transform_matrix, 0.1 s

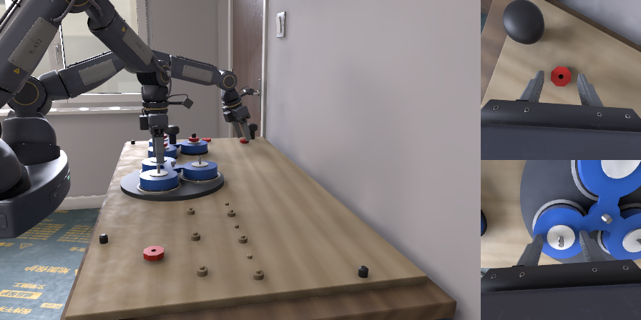R 428 19 74, 0 0 -100, 14 -99 0, 58. L 739 375 44, 32 12 -94, 36 -93 0, 53. Base. Camera 448 -1061 358, 18 95 -27, 98 -19 0
right matrix: 0.990 0.140 0.002 0.428 0.140 -0.990 -0.001 0.019 0.002 0.002 -1.000 0.074; gripper: 0.058
left matrix: 0.878 0.356 0.321 0.739 0.335 -0.935 0.119 0.375 0.343 0.003 -0.939 0.044; gripper: 0.053
base: 0.000 0.000 0.000

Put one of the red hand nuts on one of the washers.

right matrix: 0.990 0.140 0.004 0.428 0.140 -0.990 0.000 0.019 0.004 0.001 -1.000 0.074
left matrix: 0.876 0.361 0.320 0.739 0.340 -0.933 0.121 0.375 0.343 0.003 -0.939 0.035; gripper: 0.013
